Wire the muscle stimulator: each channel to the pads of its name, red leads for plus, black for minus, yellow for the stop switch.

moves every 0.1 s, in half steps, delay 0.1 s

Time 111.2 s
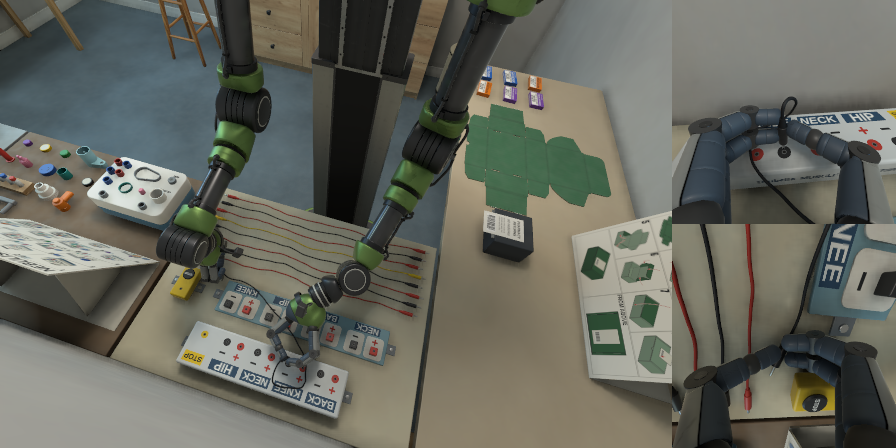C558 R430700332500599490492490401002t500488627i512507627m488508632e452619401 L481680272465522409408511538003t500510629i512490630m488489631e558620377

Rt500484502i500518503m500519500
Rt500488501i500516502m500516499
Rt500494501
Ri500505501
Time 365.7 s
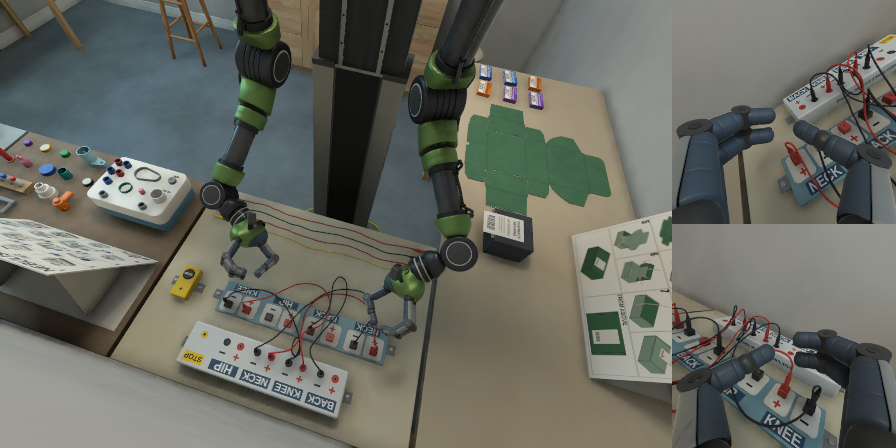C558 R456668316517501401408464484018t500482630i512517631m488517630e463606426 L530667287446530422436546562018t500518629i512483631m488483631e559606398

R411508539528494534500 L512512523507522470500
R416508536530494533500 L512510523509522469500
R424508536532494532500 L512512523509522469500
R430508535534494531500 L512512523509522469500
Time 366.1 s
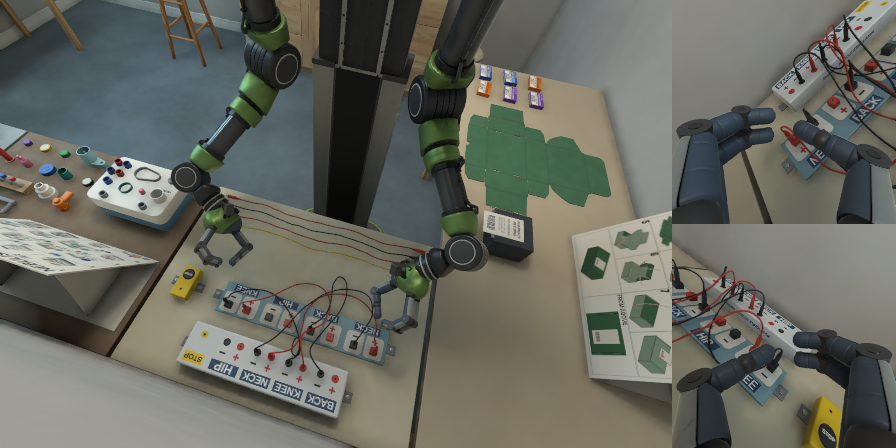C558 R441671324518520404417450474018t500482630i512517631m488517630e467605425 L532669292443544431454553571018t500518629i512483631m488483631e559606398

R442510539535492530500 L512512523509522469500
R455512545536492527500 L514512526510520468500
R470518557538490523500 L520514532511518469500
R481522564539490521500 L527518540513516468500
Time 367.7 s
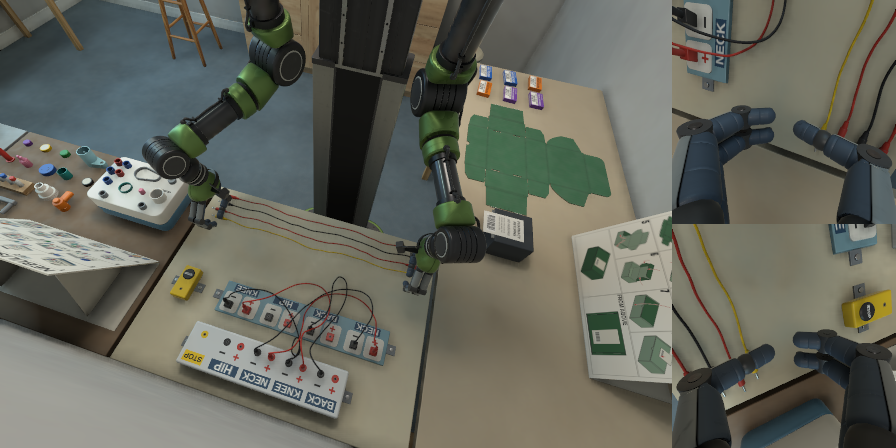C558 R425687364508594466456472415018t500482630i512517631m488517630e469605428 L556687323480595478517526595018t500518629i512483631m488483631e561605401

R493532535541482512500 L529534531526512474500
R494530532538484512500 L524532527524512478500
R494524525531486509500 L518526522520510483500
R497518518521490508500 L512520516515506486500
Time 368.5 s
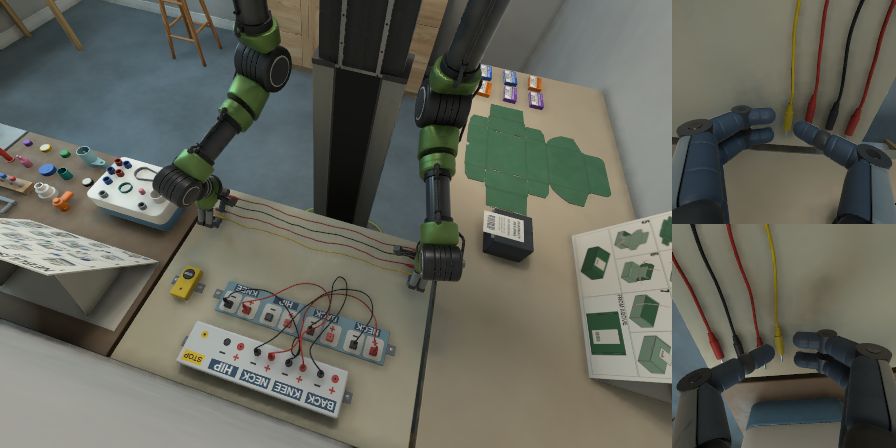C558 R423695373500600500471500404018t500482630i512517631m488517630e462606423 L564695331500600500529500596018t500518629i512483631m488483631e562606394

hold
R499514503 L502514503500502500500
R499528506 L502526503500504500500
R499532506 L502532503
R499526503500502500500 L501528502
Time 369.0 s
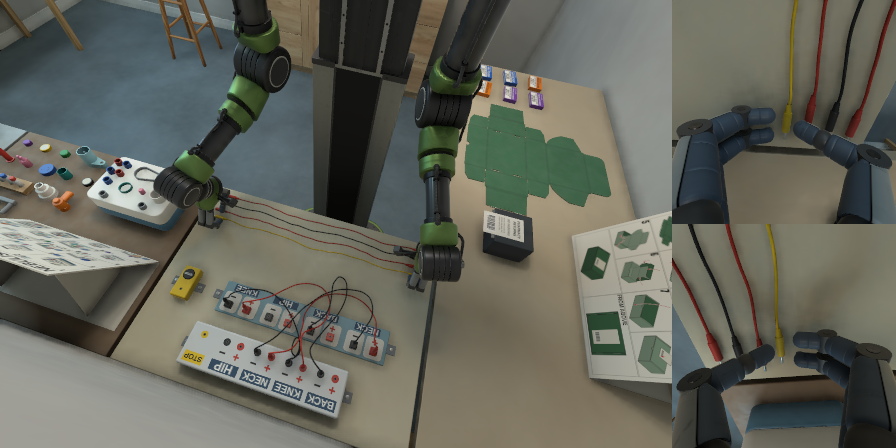C558 R423697373500600500471500404018t500482630i512517631m488517630e461606422 L564697331500600500530500595018t500518629i512483631m488483631e562606393

R500520500 L501520502
R501516502 L501516502
R502514503 L501514502
R501516506 L500518504
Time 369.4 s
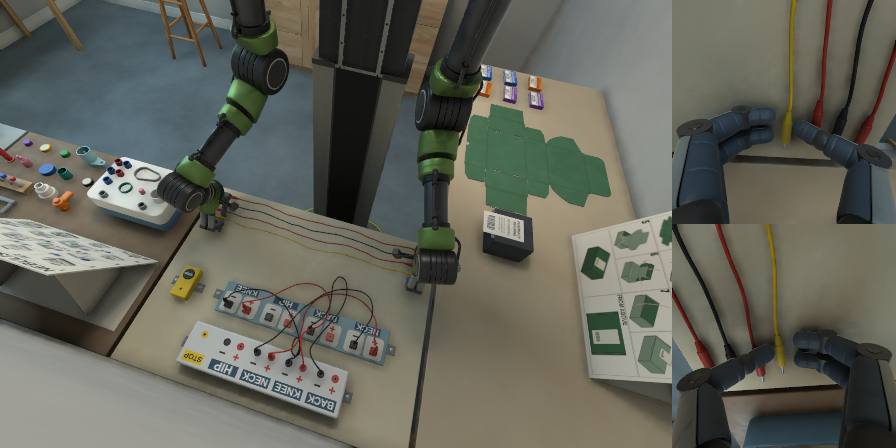C558 R423701374500600500470500405017t500482629i512517631m488517630e460606420 L564701331500600500531500595017t500517629i512483631m488483631e562606391

R502520503 L499520503
R501520502t500502501i500496500m500496500 L499522503t500498502i500504500m500504500
Rt500502502 Li500504501
hold
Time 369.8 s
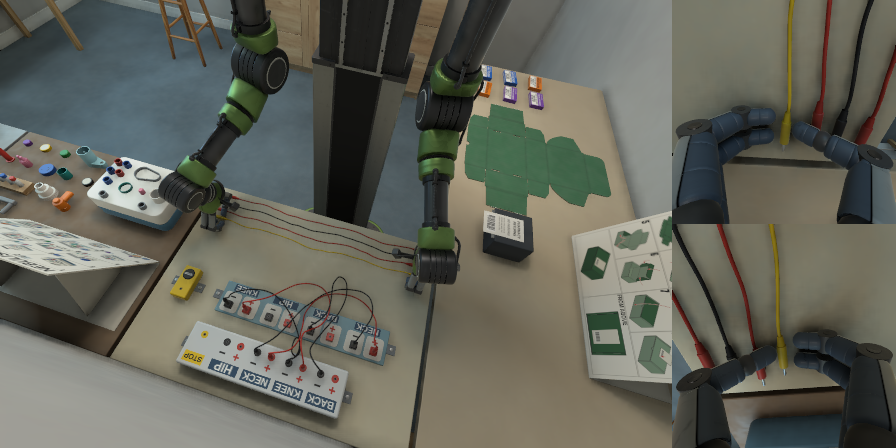C558 R423702374500600500470500405015t500484627i512517630m488516630e460606420 L564702332500600500531500595016t500516627i512484630m488483630e562606391

Ri500496501m500496501 Lt500499503i500503501m500504501
Rt500501503 Lt500499503i500503501
Rt500501503i500497502m500497502 Lt500499503i500503502m500503502
Rt500501503i500497502m500497502 Lt500499503i500503502m500503502
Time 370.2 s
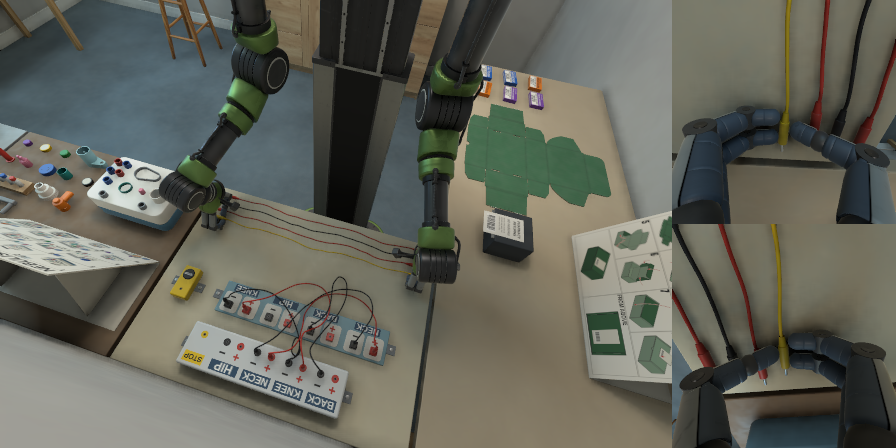C558 R423702374500600500470500405008t500487626i512512629m488512629e460606420 L565702332500600500531500595009t500514626i512488629m488488629e562606391

Rt500496503i500497502m500497502 Lt500499503i500503502m500503502
Ri500496501m500502501 Lt500504503i500503501m500499501
Rt500499502i500501501m500501501 Lt500503502i500499501m500499501
Rt500502501i500501500m500499500 Lt500500501i500500501m500501500
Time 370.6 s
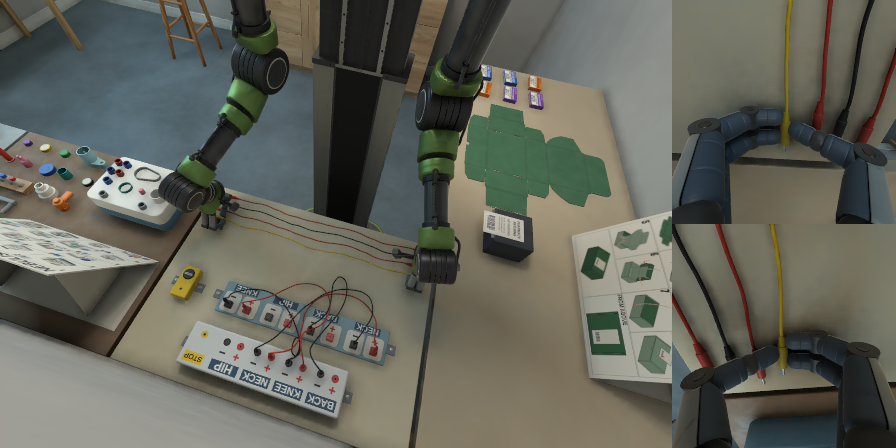C558 R423702374500600500470500405005t500487627i512509629m488509629e460606420 L564702332500600500531500595005t500513627i512491629m488490629e562606391

Rt500503500i500499500m500498500 Lt500498501i500501500m500502500
hold
R501512502 L499514503t500498501
R501508502 L499510503
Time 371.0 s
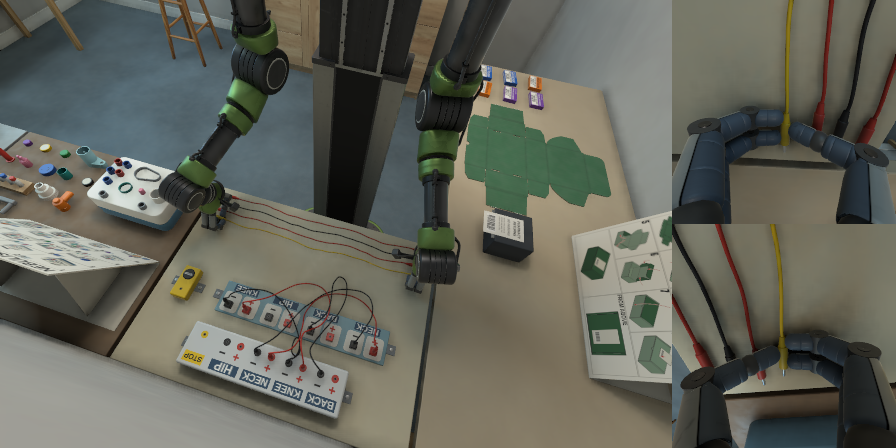C558 R423702374500600500470500405005t500488626i512510628m488510628e460606420 L564702332500600500531500595005t500513626i512491628m488491628e562606391

R501506502 L499506503
R501504502 L499504503
R501502502
L499502503
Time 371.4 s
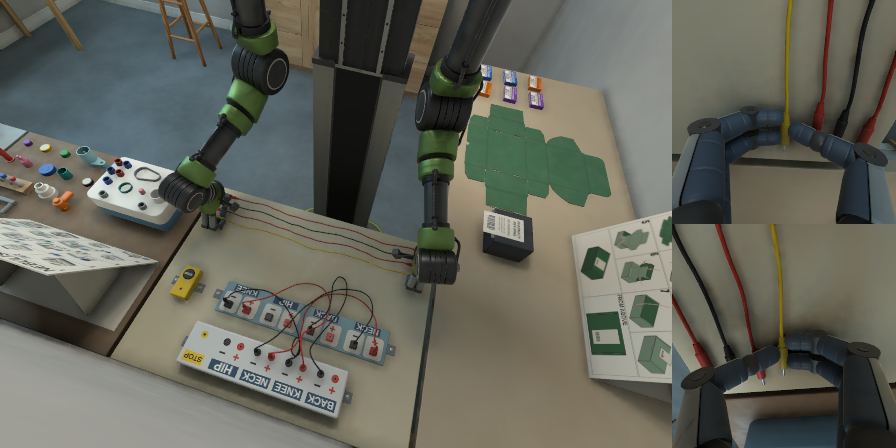C558 R423702374500600500470500405004t500488626i512509629m488509629e460607420 L564702332500600500531500595005t500512626i512491628m488491629e562607391

R501500502
R501498502t500503499 L501498502t500498500i500502499
R502490503i500498499m500498499 L501492502m500503499
R502482499t500503499 L499482498i500503499
R497466483i500497499m500497499 L494466483t500497499
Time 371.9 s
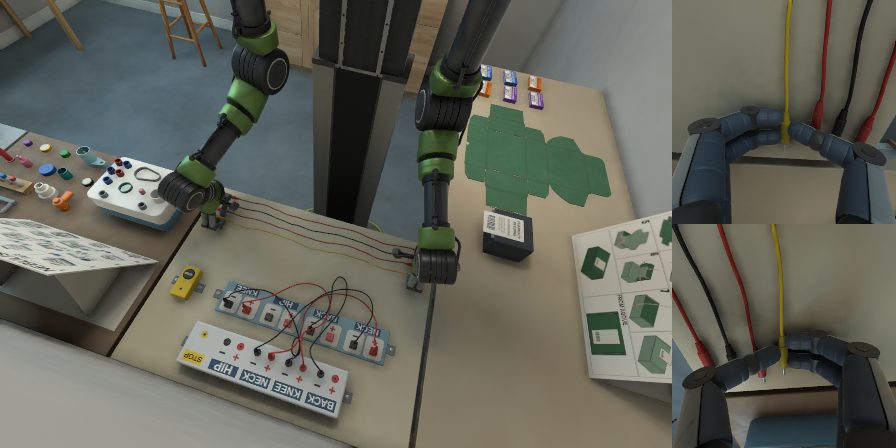C558 R423702374500600500470500405004t500488627i512509630m488509630e461606421 L564702332500600500531500595005t500512627i512491629m488491629e562606392

R491456468 L490456469
R491464470 L491464470
Rt500503499 Lm500503499
hold
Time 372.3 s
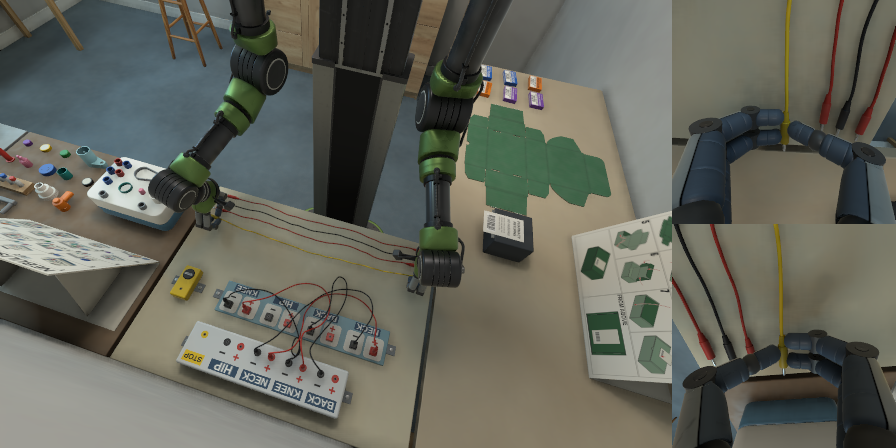C558 R422695370500600500470500405004t500488627i512509630m488509630e460606420 L563695327500600500531500595004t500512627i512491629m488491629e562606390

R500498500m500497498
L501500502i500503499
hold
hold
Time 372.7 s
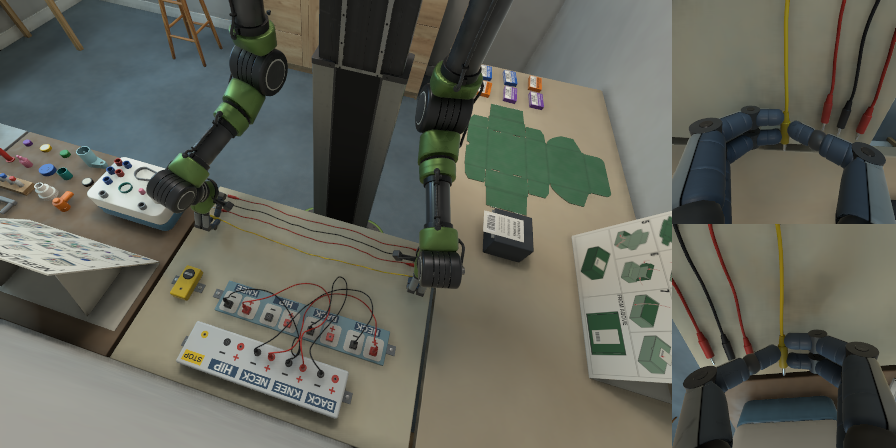C558 R422695369500600500470500405004t500488628i512509630m488509630e460606420 L563695327500600500531500595004t500512627i512491629m488491630e562606390

hold
hold
hold
hold
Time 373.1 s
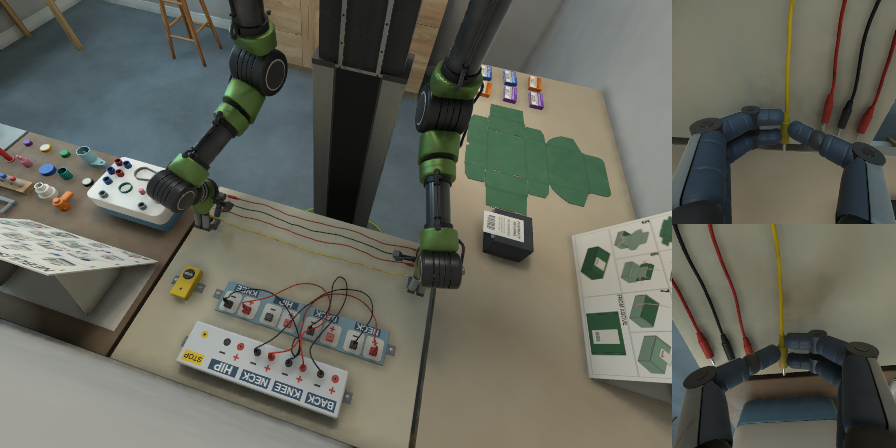C558 R422695369500600500470500405004t500488628i512509630m488509630e460606420 L563695327500600500531500595004t500512627i512492630m488491630e562607390

R500496496494502499500t500509495i500493496m500493496 L496494498496500505500t500491495i500507497m500507496
R497488488487504499500t500515489i500488492m500487492 L490488492492498510500t500485489i500512493m500513492
R492476476477508498500t500519485i500485490m500484490 L482478483485494517500t500482486i500515491m500516490
R490466469469512496500t500517487i500485490 L475470475479492523500t500484488i500515490
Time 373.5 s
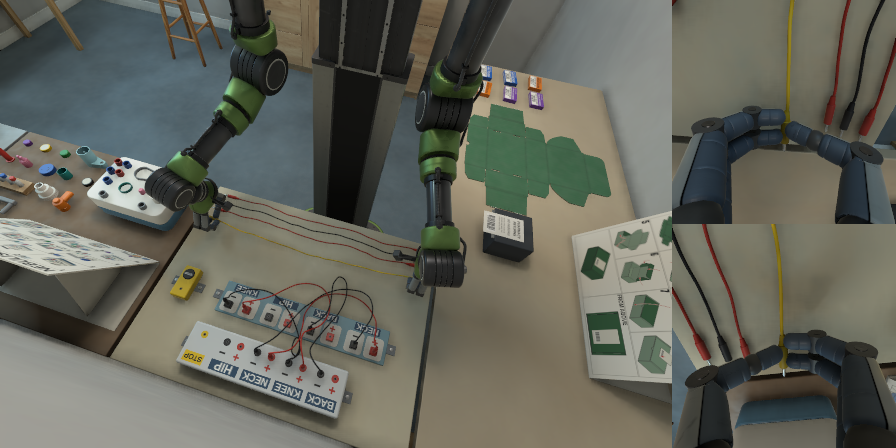C558 R421694368501600496469496405000t500491625i512508629m488508629e460606420 L562694326497600497530503595000t500510626i512493630m488492630e562606391

R489460460464516495500t500516489i500484490m500484490 L469464470473492529500t500484488m500516490
R487456454459516495500 L464460466471492530500
R489460455461518494500 L461462468471492532500
R489464460460518492500 L456464471472494534500
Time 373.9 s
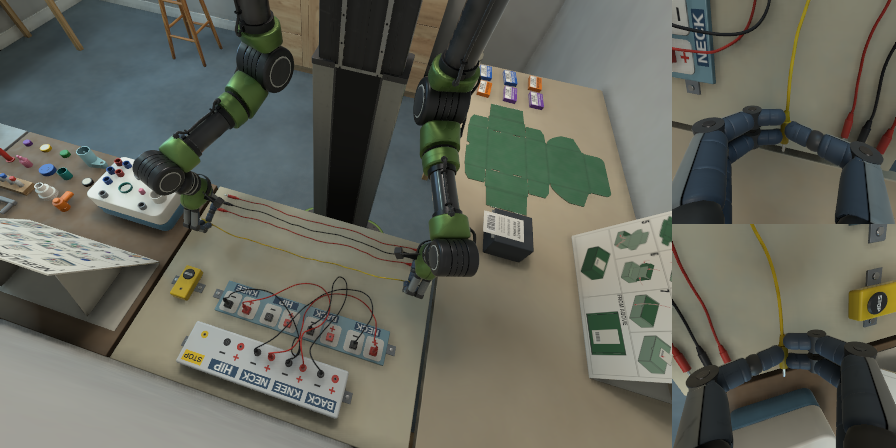C558 R419687360502597475461478411000t500491625i512508630m488508629e463606423 L556688320481597482523522595000t500509626i512493630m488492630e562606395

R489470464460520489500 L450470477476494536500
R493476469462520488500 L445472480477494538500
R495478473464520487500 L439476486479494539500
R495480473464522487500 L437478490481496541500
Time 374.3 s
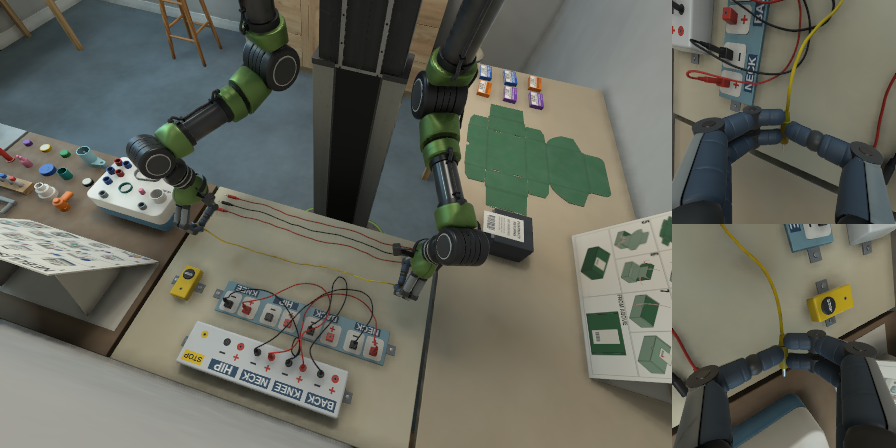C558 R418682354503590456450463422000t500491626i512508630m488508630e466606424 L548683316465588469515537592000t500509626i512493630m488492630e561605400

R495480473463522486500 L435480491481496541500
R495480473463522486500 L435482491481496541500
R494480471464522487500 L433482490483496541500
R494480471464522487500 L433480490483496541500
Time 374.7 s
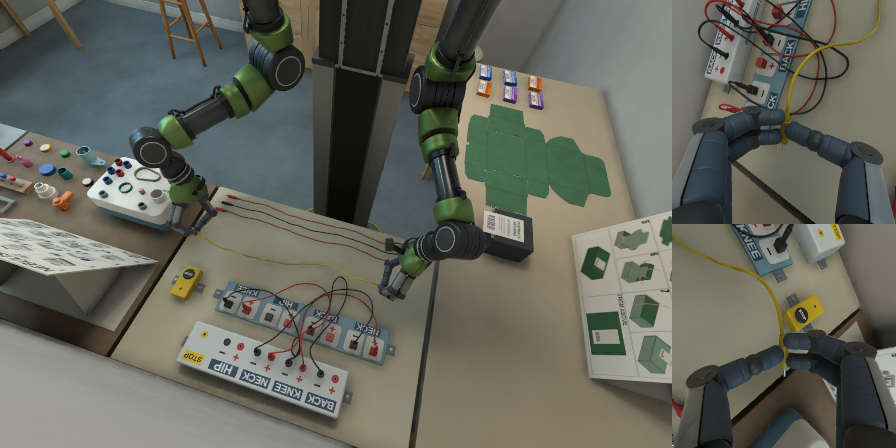C558 R417678348503578437438452438000t500491626i512508630m488508630e469605424 L536679314447574459502550587000t500509626i512493630m488492630e560604404

R493480469464522487500 L430480490485496540500
R493480469464522487500 L428480491486496542500
R494478468462522488500t500515489i500484488m500484489 L425478490488496541500
R494478468461522487500 L425478490489496542500
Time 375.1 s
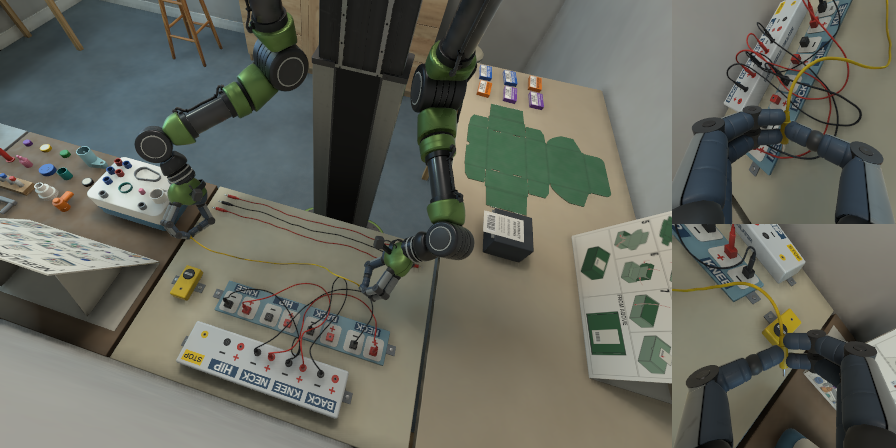C558 R415674342498560420426446461000t500491626i512508630m488508630e472605424 L522675311430553451485556581000t500509626i512493630m488492630e561604405

R494476468463522486500 L423476489489496542500
R493476467463522486500 L420478489489496542500
R493476467463522486500 L414476488492494543500
R493478467464522485500 L414476488493494542500
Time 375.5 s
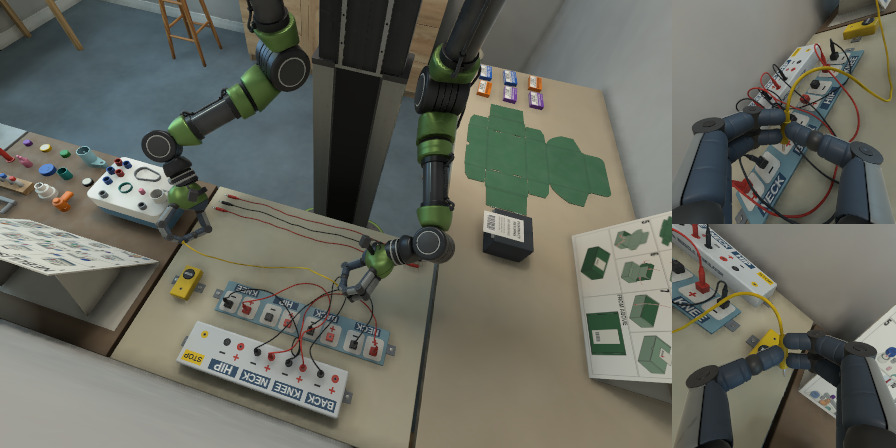C558 R414670336492544411419445480000t500491626i512508630m488508630e473605423 L510671309422534447471556578000t500509626i512493630m488492630e563605403

R495478470465524486500 L415476489498492542500
R497480473467524485500 L418476490499490540500
R500482477468524482500t500515490 L422478492501486539500
R500482477469524481500 L425478493503484538500
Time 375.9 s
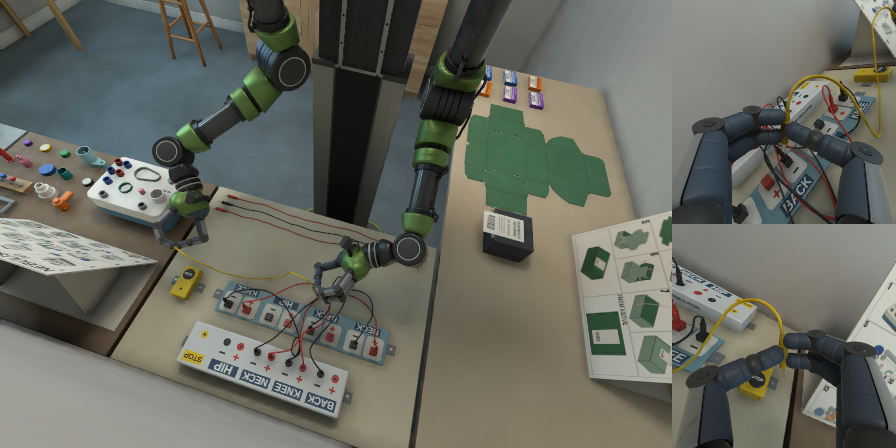C558 R413666330481524405412452506000t500491626i512508630m488508630e473605424 L493666307420510441452546574000t500509626i512493630m488492630e565605398

R501482478469524481500 L427478493506480536500
R501482478469524481500 L427478493511478536500
R500480477471524480500 L427478493513478532500
R498480475472526478500 L426480492515476531500
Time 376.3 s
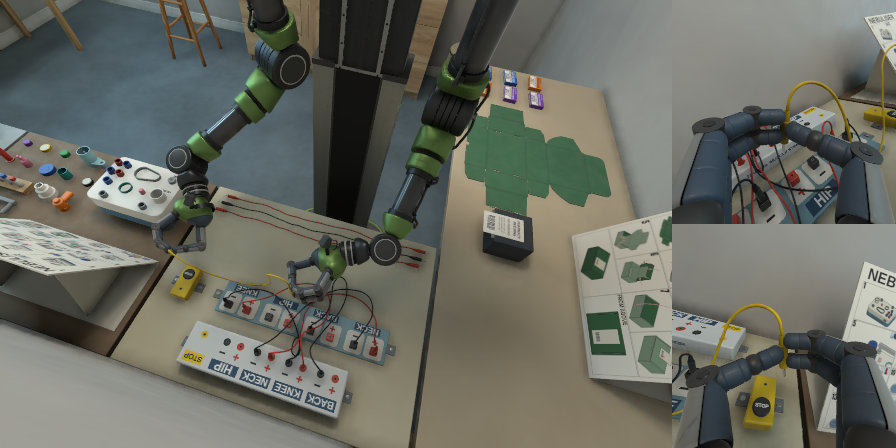C558 R412663326469509406410465526000t500491626i512508630m488508630e473604425 L481662305427496432434531569000t500509626i512493630m488492630e566606392

R495482470473526476500 L432484486519474526500
R491488468476526477500 L442492482521474522500
R488500465481522477500 L457504477523474514500
R486514466488520477500 L471516476521478508500
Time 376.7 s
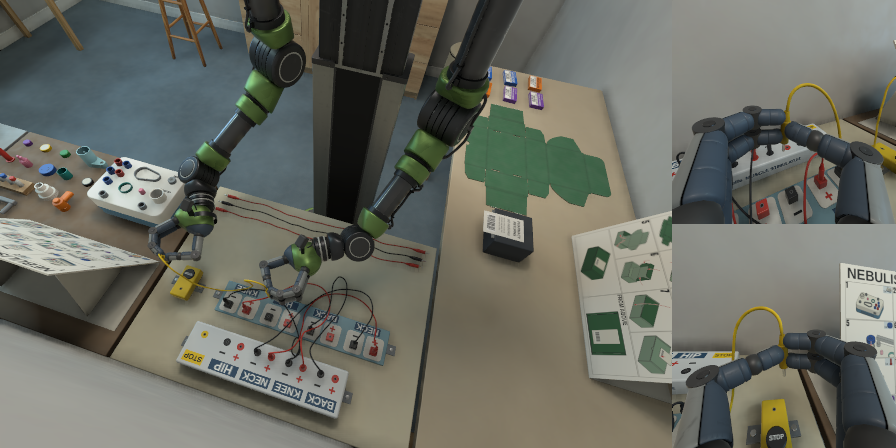C558 R411660321457501410412480542000t500491626i512508630m488508630e470605427 L470659303437494422422515561000t500509626i512493630m488492630e564607386

R486522474493514481500 L483522480517484504500
R490524485499510487500t500514491i500483487m500484488 L491522489512490500500
R496516493 L497514495
hold
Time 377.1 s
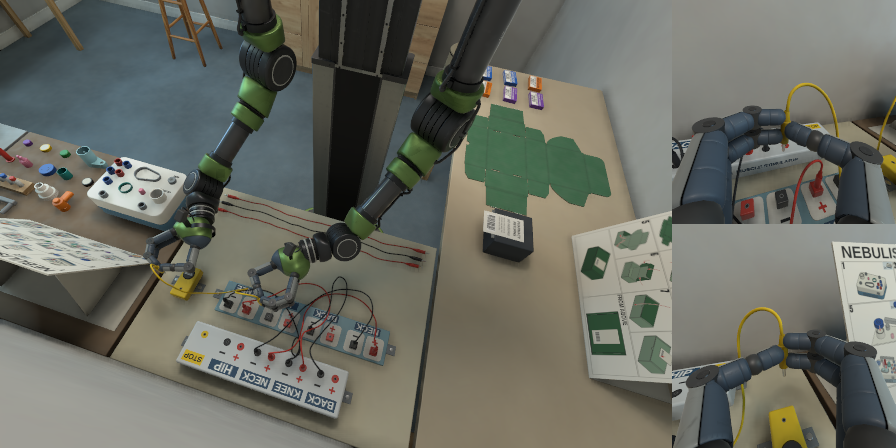C558 R408664316448502415415494552000t500491626i512508630m488508629e465606424 L466663299447501415416506553000t500509626i512493630m488492630e561607382

hold
hold
hold
R501500502 L501500502
R501508502e500510500 L501508502e500510500
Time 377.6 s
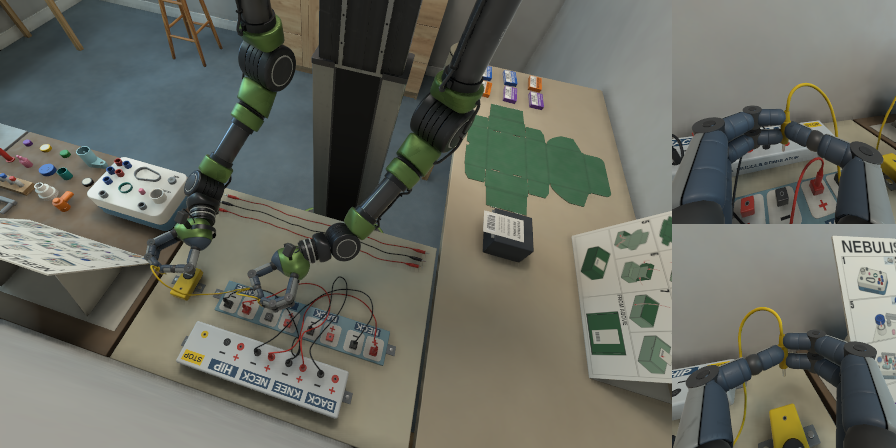C558 R408664316447503415415494552000t500491626i512508630m488508629e464606424 L466664299447502415415506553000t500509626i512493630m488492630e560607381

R501524502e500526500 L501524502e500526500
R501542502e500542500 L501542502e499542498
R501556502e497552495 L501556502e495550496
R501560502e496554493 L501562502e494552494
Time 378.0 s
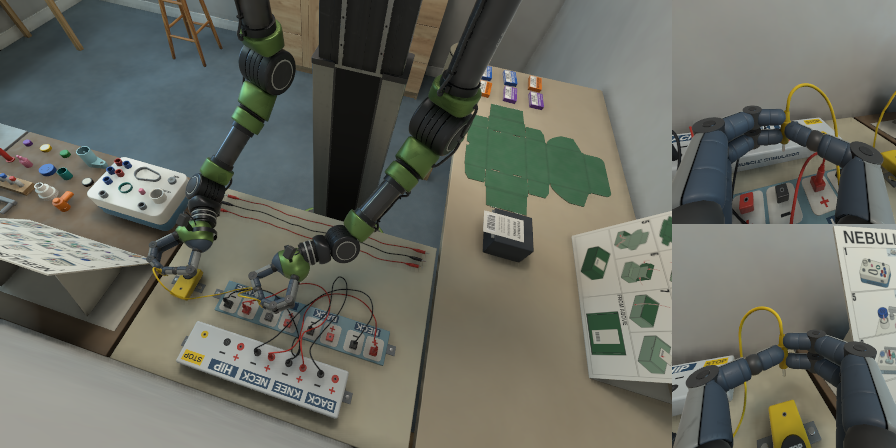C558 R408667316447503415415494552000t500491626i512508630m488508629e464609423 L466666299447502415415506553000t500509626i512493630m488492630e560610381

R501558502e498554497 L501558502e495552496
R501554502e499552498 L501554502e499552498
R501550502e500552500 L501550502e500552500
R501544502t500514492i500483486m500483488e502552503 L501546502e504552502
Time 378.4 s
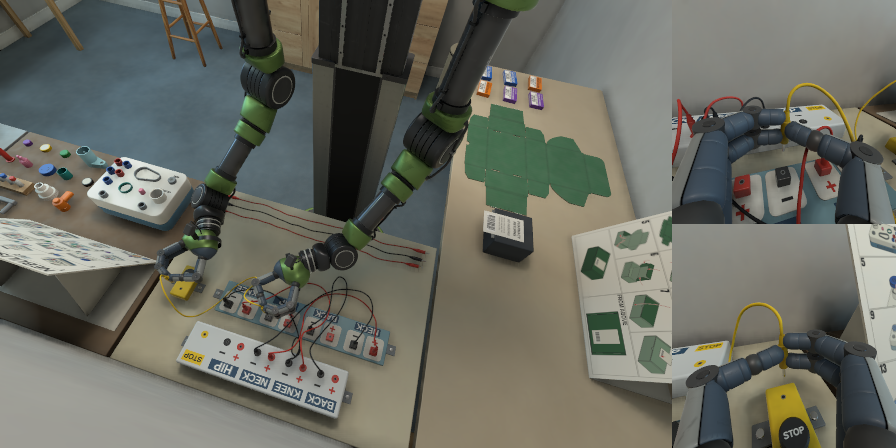C558 R408678316447503415415494552000t500491626i512508630m488508629e463618423 L466678298447502415415506553000t500509626i512493630m488492630e559619380

R501532502e508546509 L501532502e510548508
hold
hold
hold
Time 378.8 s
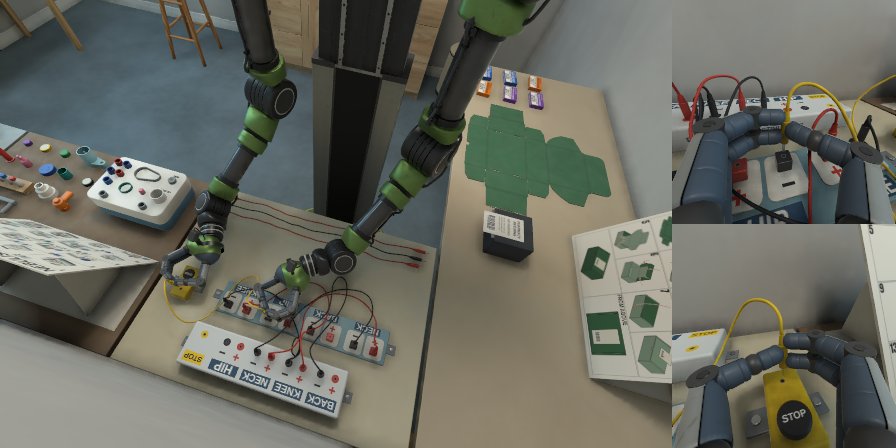C558 R408685316447503415415494552000t500491626i512508630m488508630e464626424 L466684298447502415415506553000t500509626i512493630m488492630e560627381

hold
R501500502
L501500502
R502502503498500501500 L502502503499500503500
R507504507492500503500 L505504508500500507500
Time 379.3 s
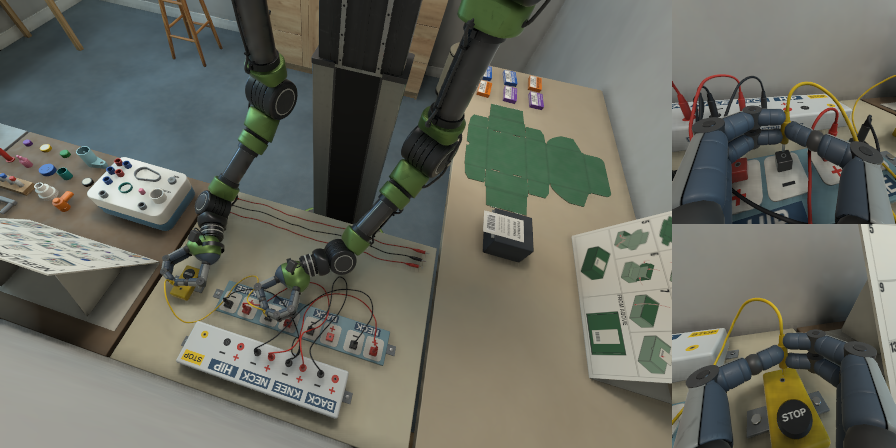C558 R408685316447503415415494552000t500491626i512508630m488508630e464627424 L466684298447502415415506553000t500509626i512493630m488492630e560627381

R508506509489500505500 L506506510499500510500
R505508504 L503508505
R499508498 L499508498
R496510493 L496510493
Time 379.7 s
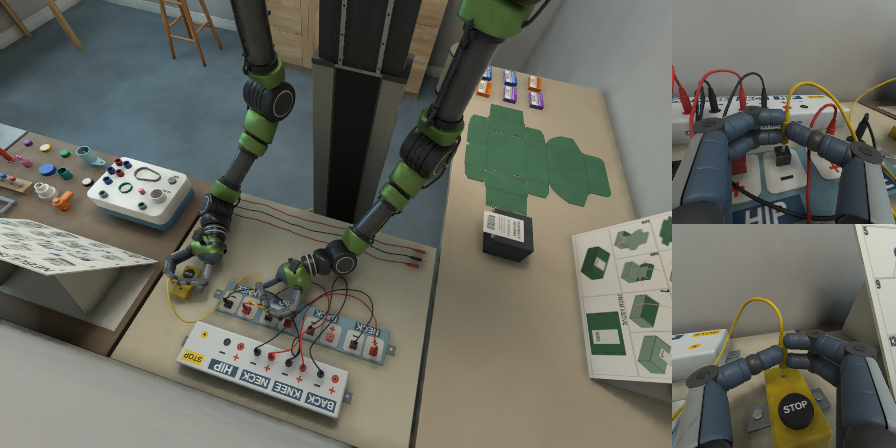C558 R409686317447497415415495553000t500491626i512508630m488508630e463627422 L467685299447499415415502553000t500509626i512493630m488492630e559627380

R497510495 L497510495
R499508498 L498508497
R501508502 L501508502
R502510503t500514493m500483487 L502510503
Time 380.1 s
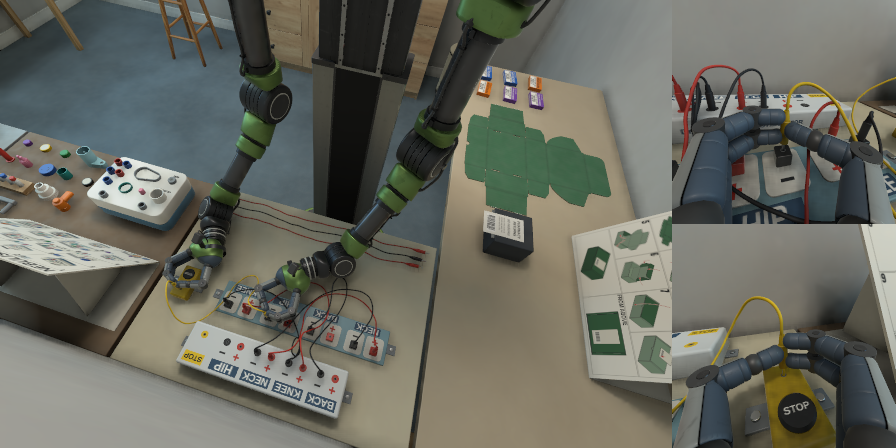C558 R408687316447497415415495553000t500491626i512508630m488508630e461627420 L466687298447499415415502553000t500509625i512493630m488492630e557627378

R502510503 L502512503
hold
hold
hold
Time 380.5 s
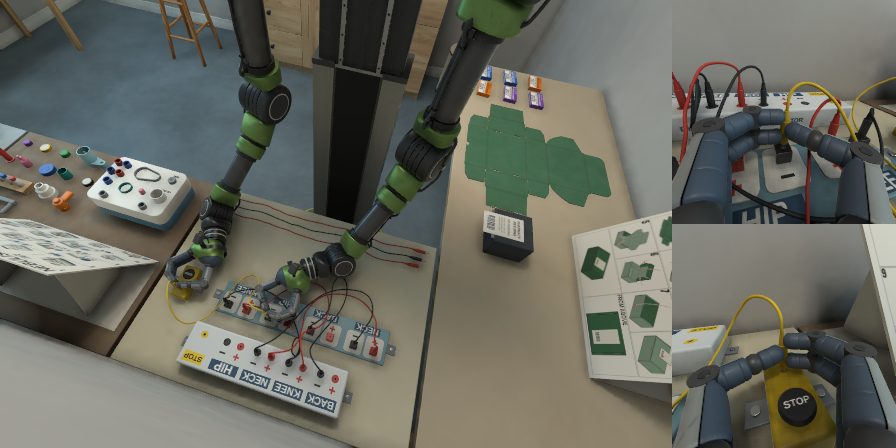C558 R409688316447497415415495553000t500491626i512508630m488508630e460627419 L466688299447499415415502553000t500509625i512493630m488492630e556627377

R499502503t500512494i500485488m500485489 L501504502i500516489
R499500503502500499500t500505498i500493496m500493496 L499502503t500487492i500512492m500513492
R500494500509500492500t500499500i500501500m500501500 L499502503506500491500t500497499i500502497m500502497
R499488498515500486500t500498500i500502500m500502500 L498502504514500484500t500506503i500493500m500494500
R499486498514500489500t500497500i500503500m500503500 L498502501518500477500t500509504i500491500m500492500
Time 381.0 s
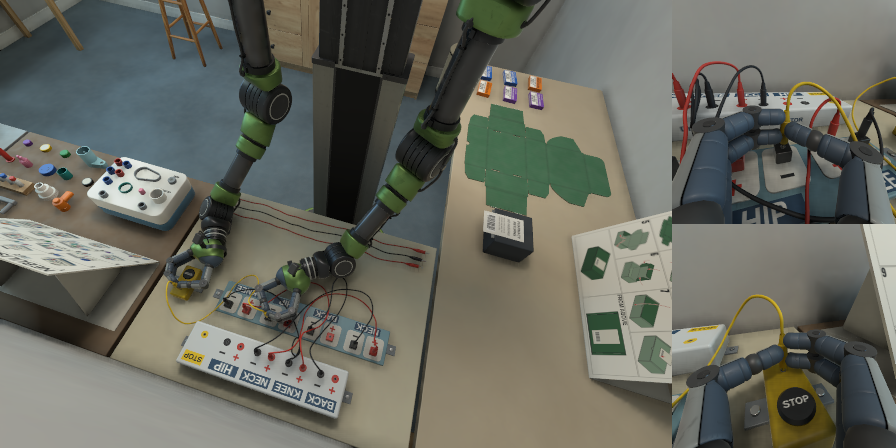C558 R409689316447498415415495553000t500491627i512508630m488508630e461627420 L466688299447499415415502553000t500509625i512492630m488492630e557627378

Rt500496500i500504500m500504500 L500498500520498476500t500511505i500490501m500492501
Rt500493501i500506500m500507500 L502496499514498482500t500506503i500494501
Rt500493502i500506500 Lt500502501i500498501m500498501
Rt500496502m500504500 Li500501500
